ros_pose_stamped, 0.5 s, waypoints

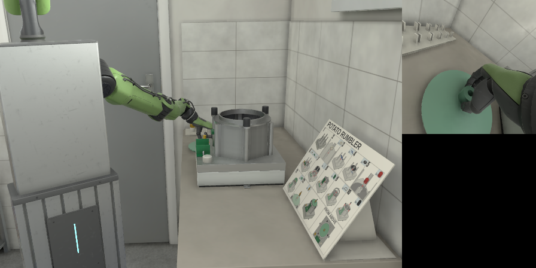R 346 -766 791, -5 -9 -99, -46 -88 10, 33, tips 15 21 124, 24 69 125, 6 70 125, -10 40 66. Base. Camera -1066 170 1360, 81 -51 -30, -54 -84 -2
pose: {position: {x: 0.3465, y: -0.7663, z: 0.7915}, orientation: {x: 0.971, y: -0.235, z: -0.011, w: 0.051}}
gripper: {position: 0.0332}
thumb: {thumb_x: 0.0146, thumb_y: 0.0212, thumb_z: 0.1244}
index: {index_x: 0.0239, index_y: 0.0690, index_z: 0.1253}
middle: {middle_x: 0.0062, middle_y: 0.0697, middle_z: 0.1252}
ring: {ring_x: -0.0099, ring_y: 0.0402, ring_z: 0.0658}
base: {forward: 0.0000, left: 0.0000, turn_left: 0.000}

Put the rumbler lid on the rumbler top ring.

pose: {position: {x: 0.3466, y: -0.7663, z: 0.7914}, orientation: {x: 0.970, y: -0.235, z: -0.012, w: 0.051}}
gripper: {position: 0.0161}
thumb: {thumb_x: 0.0177, thumb_y: 0.0503, thumb_z: 0.1160}
index: {index_x: 0.0218, index_y: 0.0539, index_z: 0.1213}
middle: {middle_x: 0.0054, middle_y: 0.0543, middle_z: 0.1200}
ring: {ring_x: -0.0099, ring_y: 0.0402, ring_z: 0.0605}
